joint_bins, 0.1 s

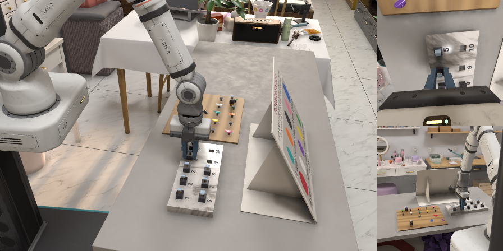R joints 7 42 112 0 26 88, 550 -60 45, 0 0 -100, 100 -8 0, 18. Torso joints 543. Base. Camera 606 -848 699, -6 82 -57, 100 9 1

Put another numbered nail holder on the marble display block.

128 128 128 128 128 128 72 128 128 128 128
